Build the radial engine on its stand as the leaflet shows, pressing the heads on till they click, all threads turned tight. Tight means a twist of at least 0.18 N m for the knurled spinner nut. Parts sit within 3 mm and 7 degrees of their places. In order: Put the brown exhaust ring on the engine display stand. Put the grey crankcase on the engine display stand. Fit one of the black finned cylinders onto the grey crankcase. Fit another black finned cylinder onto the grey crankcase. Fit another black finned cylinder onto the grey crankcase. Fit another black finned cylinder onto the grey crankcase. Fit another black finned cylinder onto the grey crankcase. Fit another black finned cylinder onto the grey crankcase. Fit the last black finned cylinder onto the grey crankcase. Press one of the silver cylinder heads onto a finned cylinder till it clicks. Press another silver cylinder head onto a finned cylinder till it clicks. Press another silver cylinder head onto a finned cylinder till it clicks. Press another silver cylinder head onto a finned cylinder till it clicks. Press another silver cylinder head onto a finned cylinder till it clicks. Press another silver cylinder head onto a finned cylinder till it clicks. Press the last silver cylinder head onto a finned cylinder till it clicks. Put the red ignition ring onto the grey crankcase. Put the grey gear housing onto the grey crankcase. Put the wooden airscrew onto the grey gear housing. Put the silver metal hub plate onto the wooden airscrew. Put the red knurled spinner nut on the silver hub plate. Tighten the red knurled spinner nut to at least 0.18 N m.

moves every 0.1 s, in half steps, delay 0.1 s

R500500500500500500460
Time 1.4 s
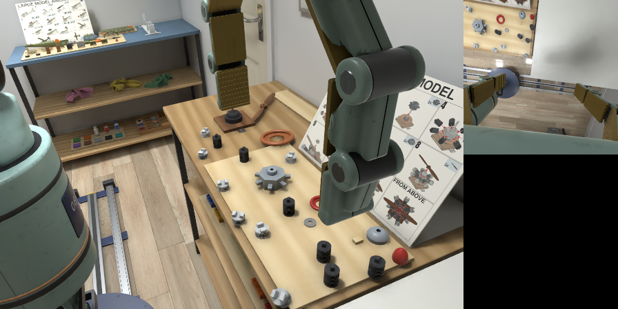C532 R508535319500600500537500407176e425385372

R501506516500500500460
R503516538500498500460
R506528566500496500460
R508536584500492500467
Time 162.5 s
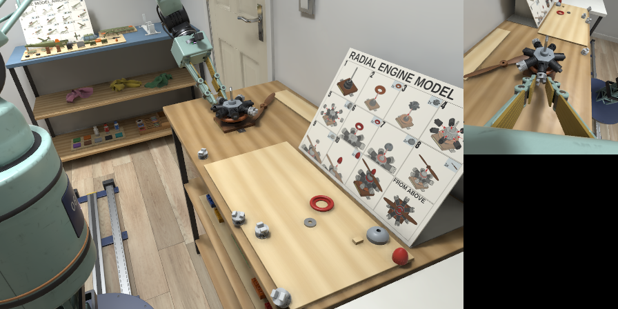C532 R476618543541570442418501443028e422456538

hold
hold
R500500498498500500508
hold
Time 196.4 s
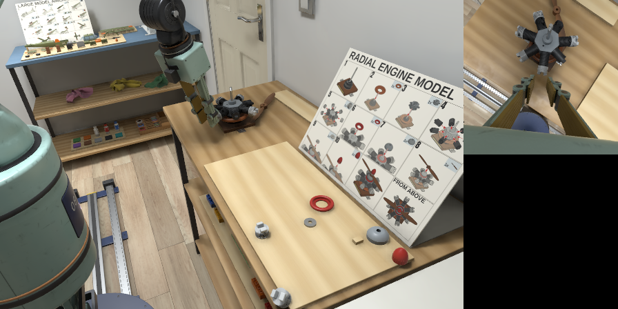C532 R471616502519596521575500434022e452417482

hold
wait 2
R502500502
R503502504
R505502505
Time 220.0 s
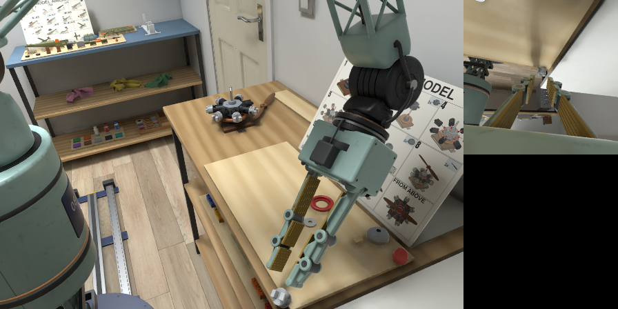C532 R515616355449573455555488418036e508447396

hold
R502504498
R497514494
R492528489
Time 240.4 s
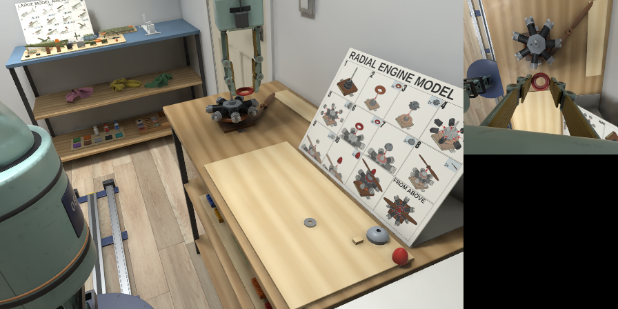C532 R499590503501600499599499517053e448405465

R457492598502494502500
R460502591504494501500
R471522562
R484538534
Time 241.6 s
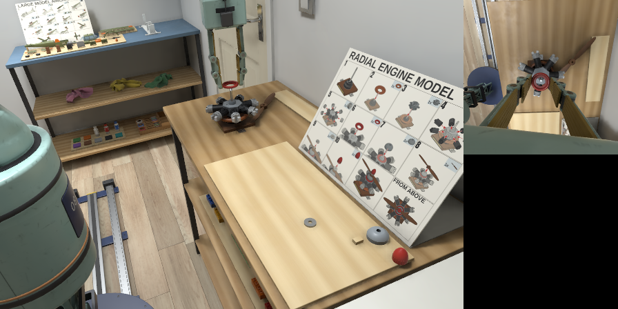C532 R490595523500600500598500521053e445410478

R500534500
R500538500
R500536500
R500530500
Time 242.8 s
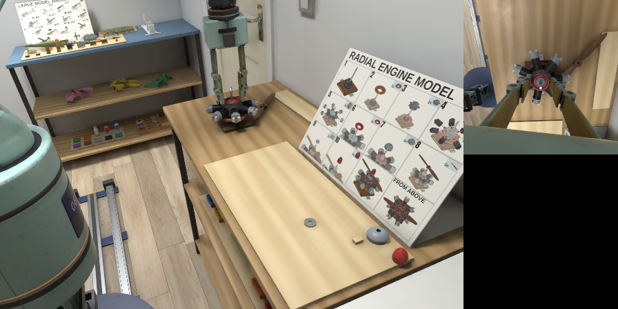C532 R490608523500600500598500521053e452418485

R500504500
R500510500
R500512500
R500510500
hold
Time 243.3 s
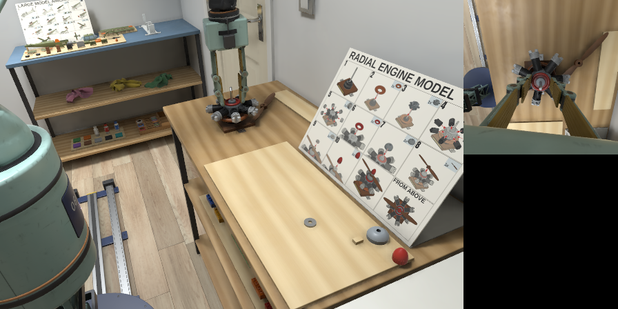C532 R490610523500600500598500521053e453420486

hold
R500504500500500500508
hold
hold
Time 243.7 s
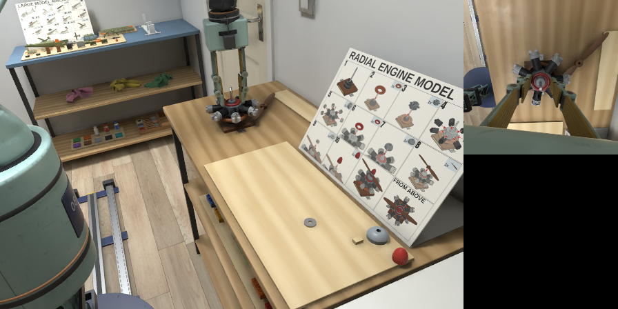C532 R490610523500600500598500521053e453420486

hold
R500498500
R502476498
R508454486
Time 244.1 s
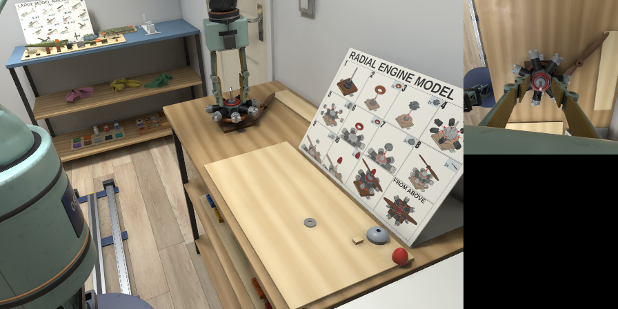C532 R490609523500600500598500521061e452419485

R524450455500504500500
R541466423500510500500
R549482403500514500500
R550490399500518500500
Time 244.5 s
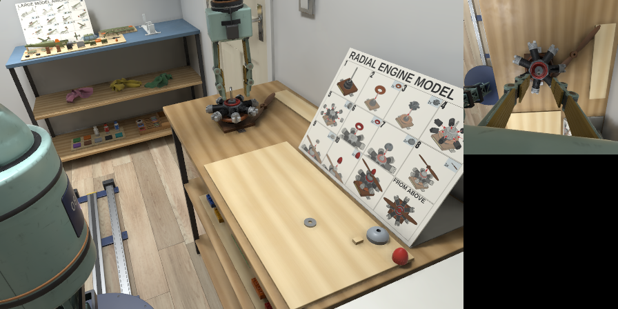C532 R496601512500600501599500516061e454412472

R555496400498522500500
R555500400496524501500
R552502399496526501500
R552502399498526498500
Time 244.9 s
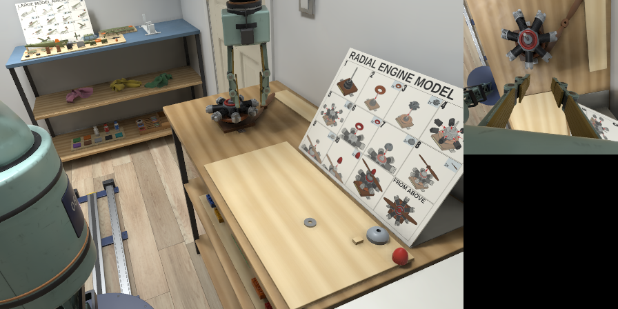C532 R507600491499600501600501500061e462411459

R554502398498524498500
R554502398496524499500
R554504398496524499500
R552506399496524499500
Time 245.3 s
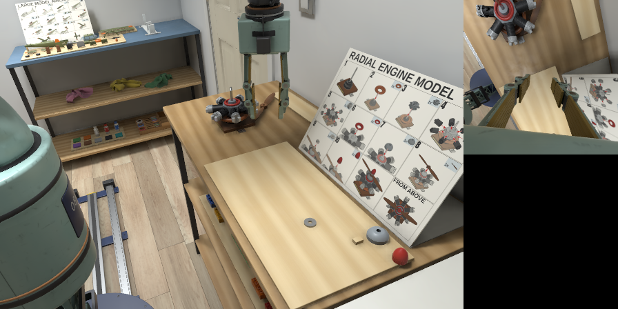C532 R518600469499600502598501482061e469411444

R552506399495524497500
R554506398495526497500
R552506399496526499500
R554506398496524499500
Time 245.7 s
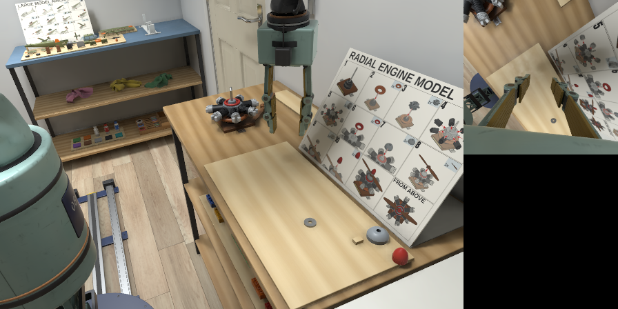C532 R529601448500600502593501464061e476413430

R555508400496524499500
R554508398496524499500
R552508399496524499500
R552510399497526496500
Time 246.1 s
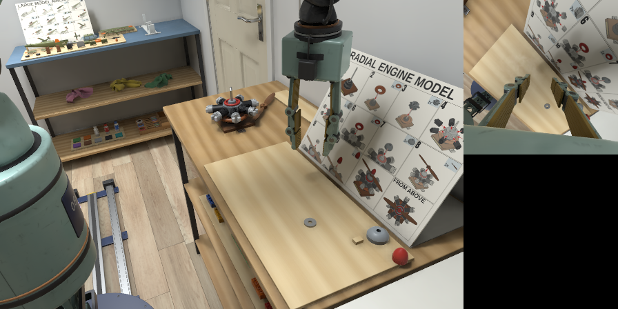C532 R540602427499600501586502449061e483417417

R552510399497526496500
R554510398496524499500
R555514400496522499500
R555516400496522499500
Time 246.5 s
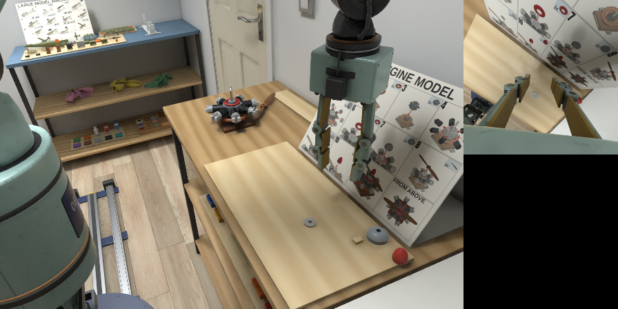C532 R552604406499600502575502434061e488422403

R551522401495518497500
R547532412497512496500
R532544441
R517548470
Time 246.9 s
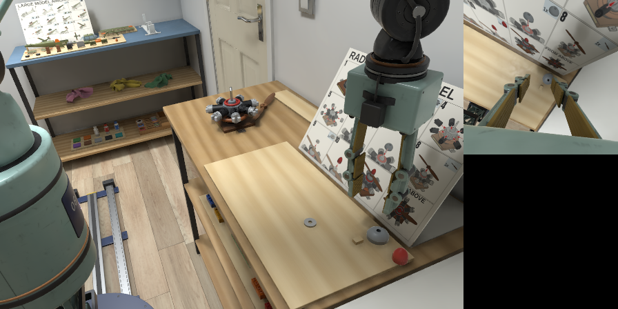C532 R561610386499600502567502426061e495430391

R506532491495500497500
hold
hold
hold
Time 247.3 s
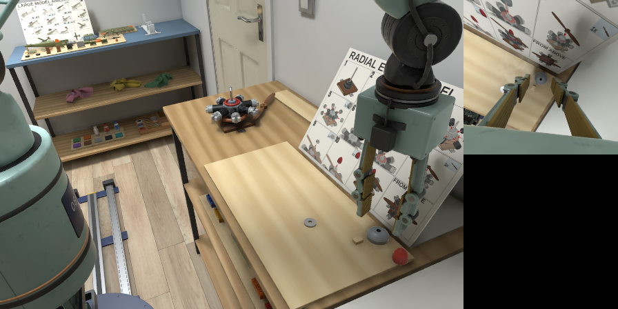C532 R563615384500600501567501426061e497433391

R500516500498500500492
R500530500
R500542500
R498540500
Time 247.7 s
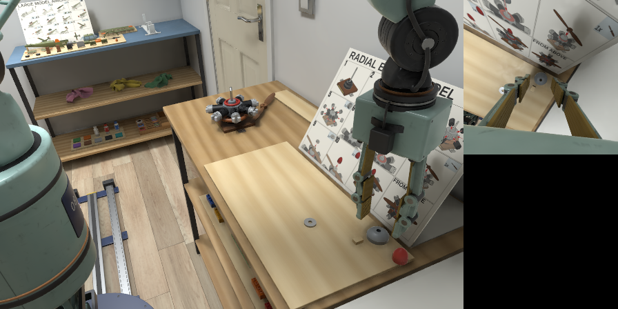C532 R563619384500600500567500426053e500436391

R500532500
R500522500
R500512500
R500504500
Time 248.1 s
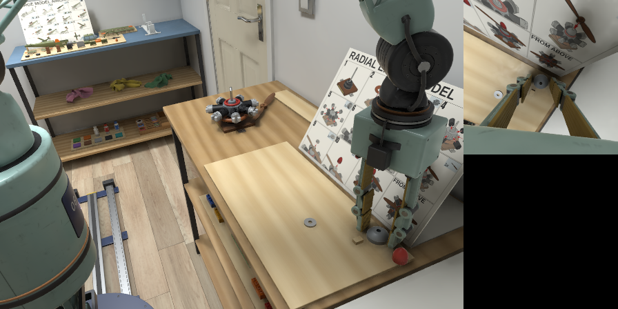C532 R563625384500600500567500426053e503440391

hold
hold
R500500500500500500485
hold
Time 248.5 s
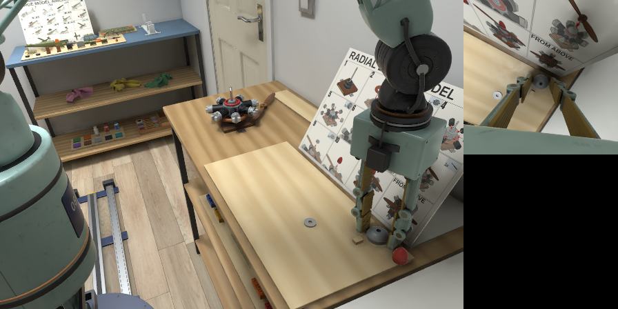C532 R563625384500600500567500426053e503440391

hold
hold
hold
hold
R498474502
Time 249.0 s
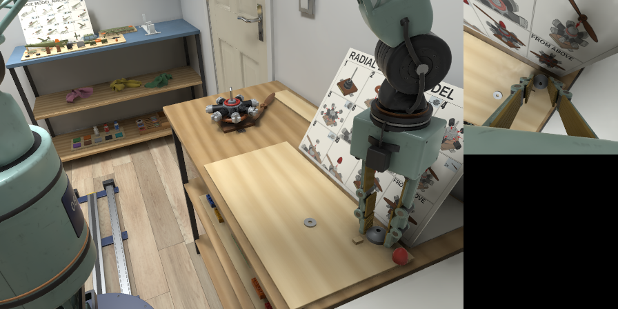C532 R563625384500600500567500426040e503440391

R494450511
R479440541500498500500
R465450572500494500500
R452458592500490502500
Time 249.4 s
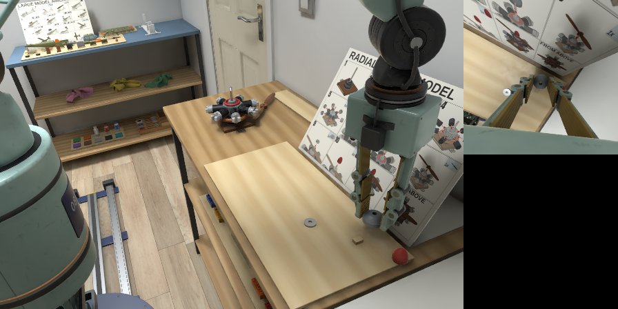C532 R559615392501600500568499427040e496430396

R449462595500488502500
R451472597500486502500
R447474599502484502500
R447474599503484504500
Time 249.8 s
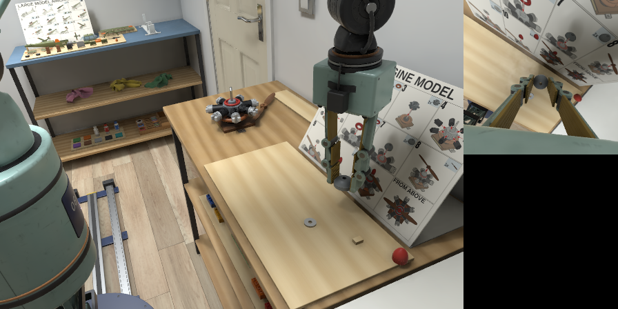C532 R548608412502600499575498434040e488421410

R447476599503484504500
R450478601503482504500
R447478599503482504500
R447476599503484504500
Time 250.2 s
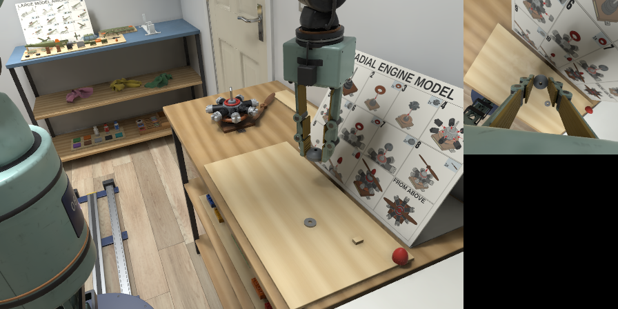C532 R537603433501600499583498444040e480415424

R448478601503484504500
R448478601502484502500
R447480599502484502500
R447480599503484504500
